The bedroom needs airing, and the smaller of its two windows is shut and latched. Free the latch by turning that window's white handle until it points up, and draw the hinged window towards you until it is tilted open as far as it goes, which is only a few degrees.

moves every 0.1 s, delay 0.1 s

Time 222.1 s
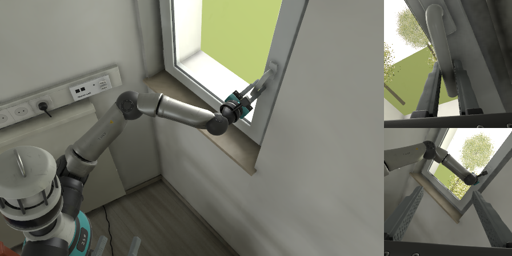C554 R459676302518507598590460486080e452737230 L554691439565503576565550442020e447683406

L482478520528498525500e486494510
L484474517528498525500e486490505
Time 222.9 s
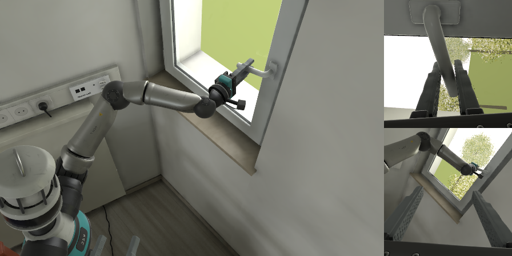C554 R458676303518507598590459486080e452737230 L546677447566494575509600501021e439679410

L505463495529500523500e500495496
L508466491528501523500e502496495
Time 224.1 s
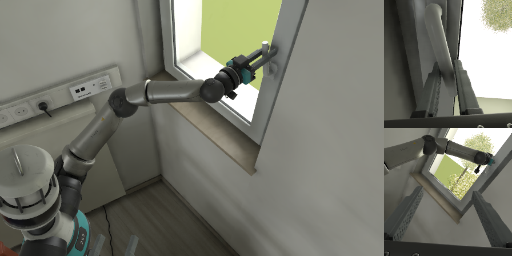C554 R457676303518507598590459486080e452737230 L557653436577492564437509577020e448679402

L514501485513502510500e509508494
L511501488509502507500
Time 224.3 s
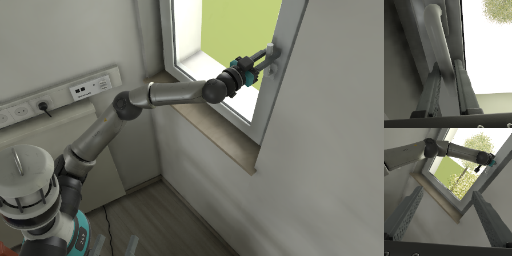C554 R457676303518507598590459486080e452737230 L559653433578493563437492577020e451682401

hold
hold
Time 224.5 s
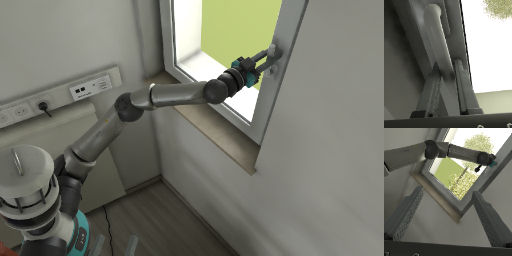C554 R457676303518507598590459486080e452737230 L560653433578493562437488577020e451682400

hold
L502500492501501498500
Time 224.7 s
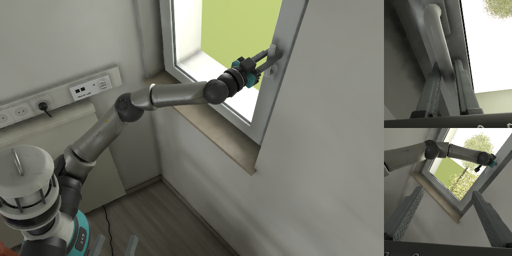C554 R457676303518507598590459486080e452737230 L560653433578493562438488577020e451682400

L497498492498501494500
L491499488497501493500
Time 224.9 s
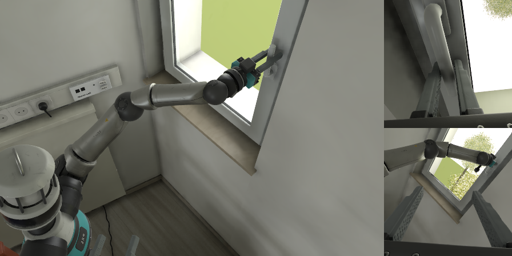C554 R458676303518507598590459486080e452737230 L559653433578491562437490577020e450682401

L486500483498501493500
L483501481501502494500
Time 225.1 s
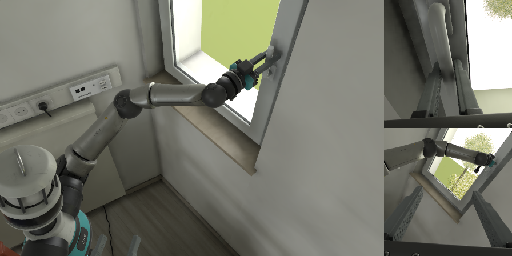C554 R459676303518507598590460486080e452737230 L557653431577489562437496578019e448681404

L485501482503501496500
L489501486503501497500
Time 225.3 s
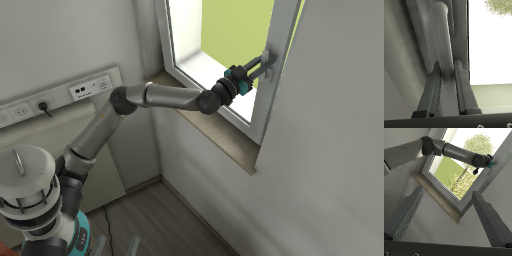C554 R458676303518507598590459486080e452737230 L552654426577483562437498578018e444681408

L492501489503501498500
L495501491503501499500
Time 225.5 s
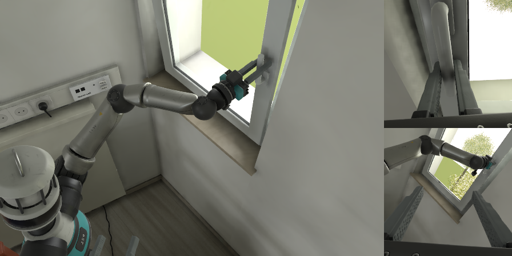C554 R458676303518507598590459486080e452737231 L551654425576481562437499578018e444681409

L496501492
L498500494502501500500
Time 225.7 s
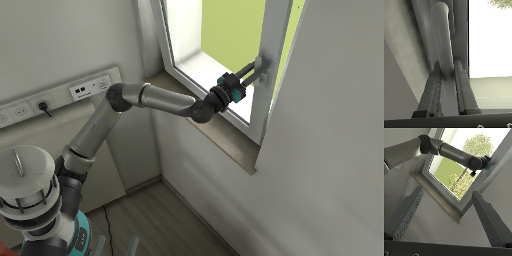C554 R458676303518507598590459486080e452737230 L549655423576479561437499578018e442681410

L498501494
L498501493
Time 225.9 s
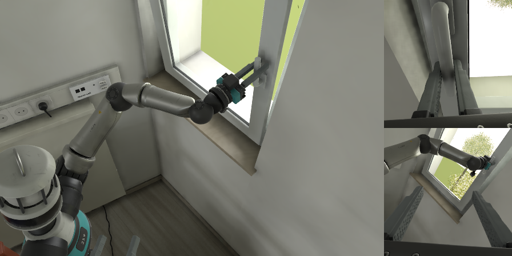C554 R458676303518507598590459486080e452737230 L549655423576478561437499578018e442681411

Le500504503
hold
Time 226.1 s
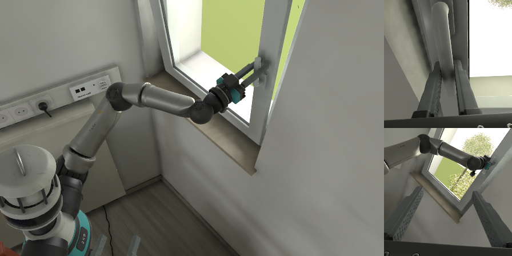C554 R458676303518507598590459486080e452737230 L549655423576478561437499578018e442682411

hold
L498503496501500500530
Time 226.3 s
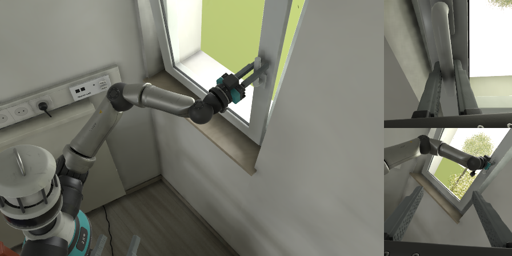C554 R458676303518507598590459486080e452737230 L549655423576478561437499578018e442682411

L499502499500500500538
L498501500
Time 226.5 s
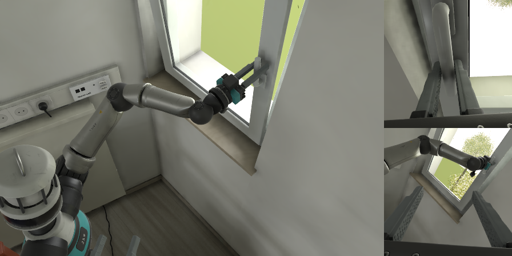C554 R458676303518507598590459486080e452737230 L549655422576478561438499578025e442682411

L497500499500500500539
L490504492
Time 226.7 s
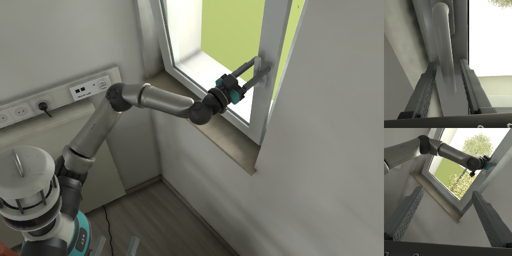C554 R458676303518507598590459486080e452737230 L548655422576478561437499578043e442682412

L480505484500500500533
L471507477
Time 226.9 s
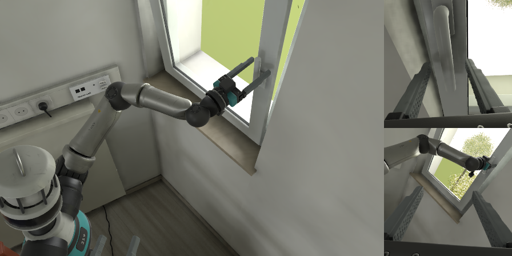C554 R458676303518507598590459486080e452737230 L545656420576478561438499578061e441682412

L467509474
L469509476
